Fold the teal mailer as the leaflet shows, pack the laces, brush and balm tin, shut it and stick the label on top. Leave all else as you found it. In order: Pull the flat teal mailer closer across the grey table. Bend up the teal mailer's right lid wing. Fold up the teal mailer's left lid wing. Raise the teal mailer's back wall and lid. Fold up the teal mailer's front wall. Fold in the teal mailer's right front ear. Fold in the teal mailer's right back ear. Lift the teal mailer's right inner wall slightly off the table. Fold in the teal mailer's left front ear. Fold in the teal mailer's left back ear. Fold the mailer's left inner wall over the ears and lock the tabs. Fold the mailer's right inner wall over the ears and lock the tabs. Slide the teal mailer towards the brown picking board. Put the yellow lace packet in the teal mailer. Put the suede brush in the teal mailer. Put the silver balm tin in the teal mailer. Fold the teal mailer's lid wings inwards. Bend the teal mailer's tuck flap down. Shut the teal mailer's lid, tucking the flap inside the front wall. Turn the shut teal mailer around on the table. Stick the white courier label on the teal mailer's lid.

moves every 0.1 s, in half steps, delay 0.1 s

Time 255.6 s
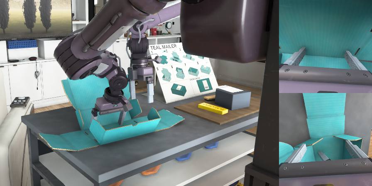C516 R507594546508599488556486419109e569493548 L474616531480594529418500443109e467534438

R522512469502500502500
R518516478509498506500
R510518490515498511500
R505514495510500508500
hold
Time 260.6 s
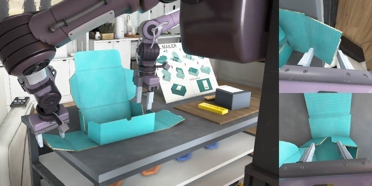C516 R509598544494599508556510418060e577494551 L433613492490587548420521444065e452521390

L514466507511500485500
L516462509
L523468514
L528488519493502508500
R505508497 L529506521489502515500
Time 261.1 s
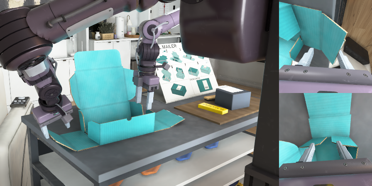C516 R509598544494599509556510418060e577494551 L437606494495585553422530446065e452518388

L521508514492500512500
L511504506497500505500
hold
hold
L502500500500500500460
L504500499500500500460
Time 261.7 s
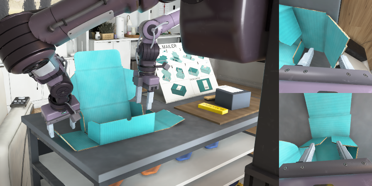C516 R509598544494599508556510418060e577494551 L440607497489587548419520445065e452520392

L504498501500500500460
hold
L502498502500500500460
L502500502500500500460
L502500502500500500471
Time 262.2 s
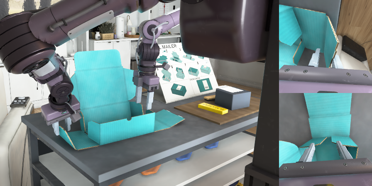C516 R509598544494599508556511418060e577494551 L440607496489587548419520444022e452520391

hold
L500500498
hold
L500498498
L500486500
L502472500
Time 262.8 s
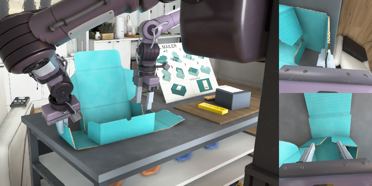C516 R509598544494599508556511418060e577494551 L441607497490587548419521445002e452521391

L507460503
L516450509
L528442519
L541442528
L552450536
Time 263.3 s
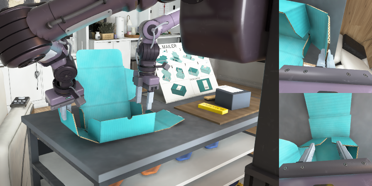C516 R509598544494599509556511418060e577494551 L444594499488587547419519444002e450518391

L560460541e496508540
L562474542e497512546
L559486539
L540494526
hold
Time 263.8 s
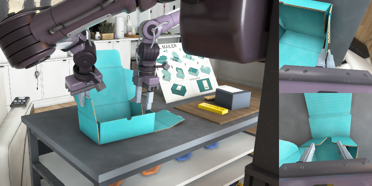C516 R508598543493599508557511418060e577494551 L457586508488587547419519444002e450520401

hold
hold
L483502487503502495540
L461506471506500491540
L451516463509500486540
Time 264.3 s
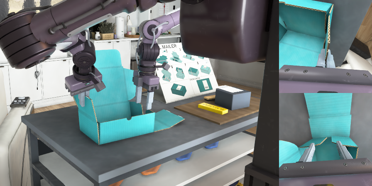C516 R509598544494599508557510418060e577494551 L456587507490587549420522445002e450520400

L449524464511500483540
L457528468512500481540
L462524473512500481540
L459500470511500485540
L452474465508500488527
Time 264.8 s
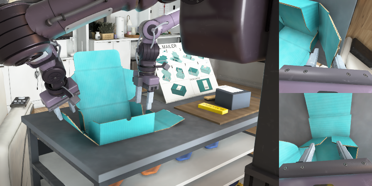C516 R508598544494599508557511418060e577494551 L443593498504581558425541448042e451516387

L445472460505500493500
L442484459503500495500
L440496457
L444502458
L466502474
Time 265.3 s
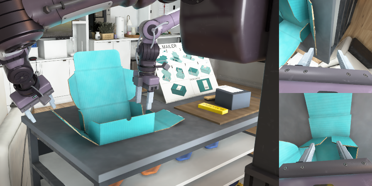C516 R509598544494599508557511418060e577494551 L426589487509579561427547450065e451510380

hold
hold
hold
L504522499498500502500
L506546499e501516514
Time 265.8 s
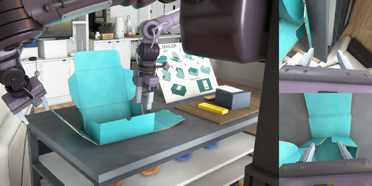C516 R509598544494599508557511418060e577494551 L423589485508579561427546450065e451509379

L522552510e500522520
L538538527504498497500
L554508536510498488500
L563478540514500479500
L571466548517500474500
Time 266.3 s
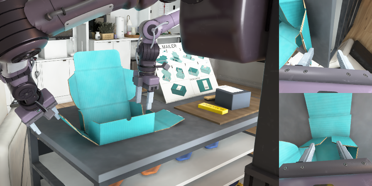C516 R509598544494599508557511418060e577494551 L432598491512575565430553452065e451514382

L581474555517500474500
L588492559516502478500
L584500558513500485500
L569508547500500500500
L550512533487500517500
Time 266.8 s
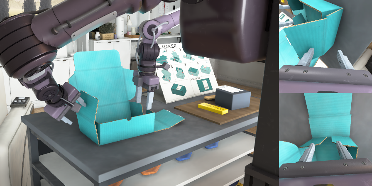C516 R509598544494599508557511418060e577494551 L452594504526562574442571460065e454521385

L533510522483500526500e494506532
R507508496497500496500 L526508515481500526500
R508512488490500492500 L524506515481500526500
R510514481483500489500 L523506514483502526500
R511516483486500491500 L516504509489502517500
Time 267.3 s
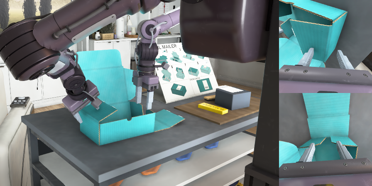C516 R509598543497600505557506418059e576494551 L461596511509578562428549450065e453524393

L507504503
hold
hold
hold
hold
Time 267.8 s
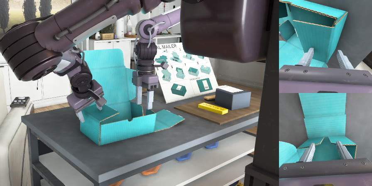C516 R509598542499600501557501418059e575495550 L462597511506580560426544449065e453525396

R507516496498500498482 L500502500498500500483
hold
hold
hold
hold
L500500498
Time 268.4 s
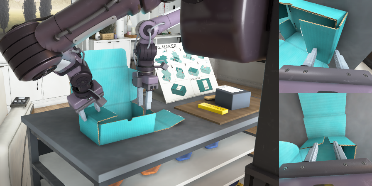C516 R509599542499600501557501418041e575495550 L463597511506580560426544449048e453525396

L502504500497500505500
L509512506489500517500
L515522511483500526500
L512530510479500529500
L509536504478500531500
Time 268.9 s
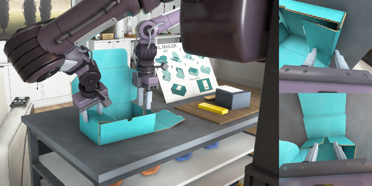C516 R509599541500600501557501418041e575495550 L464600513495585552421529446048e454527401

L507536503478500531500
L504532501477500529500
R505508497 L500522500479500527500
L495516495481500526500e510508547
L490514492484500522500
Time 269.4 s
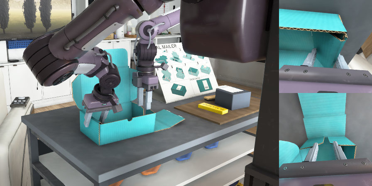C516 R509599541500600501557501418041e575495550 L464607513469589534418494443048e457532414

L485514489489500515500
L480518484495500507500
L478516484
L485510489
hold
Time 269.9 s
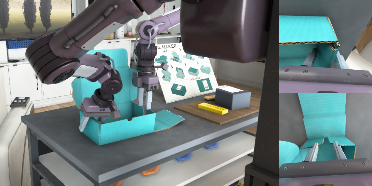C516 R510599541500600501557501418041e575495550 L460611510461587529419482444048e457532418

hold
R505494497 L502504500500500500492
R505480497 L502508498
R504480497 L502506498
hold
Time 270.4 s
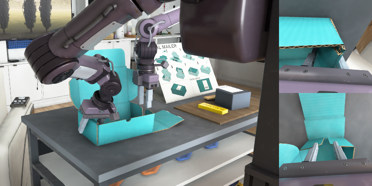C516 R510596541500600500557500418041e575494550 L459612510461588529419483444047e457532417

hold
hold
R502500500
hold
hold
hold
R502498500500500500518
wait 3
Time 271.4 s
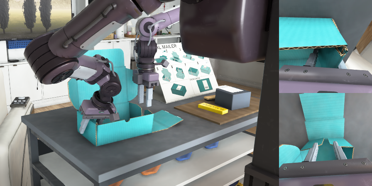C516 R510596541500600500557500418041e576494551 L459612510461588529419483444040e457531417

hold
hold
R499502494
R493508487498500500500
R491514486
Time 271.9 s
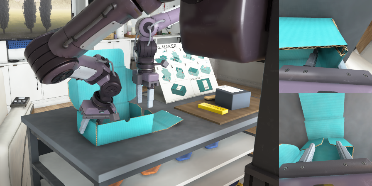C516 R510596541500600500557500418059e575494550 L459612510461588529419483444040e457531417

R496514493
R500512498
R502514500
R502514500502500500500
hold
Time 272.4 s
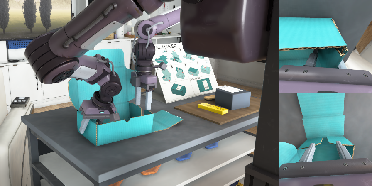C516 R508598539500600500557500418058e573495550 L460612509461588529419483444040e457531417

R502514498
hold
hold
R502514498500500502483
hold
hold
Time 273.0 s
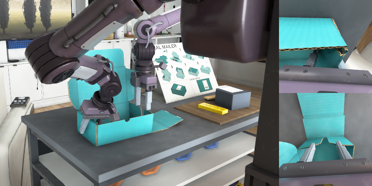C516 R508598539500600500557500418058e573495549 L460612510461588529419483444040e457531417

hold
hold
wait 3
L500498500500500500490
L500498500500500500490
L500498500500500502490
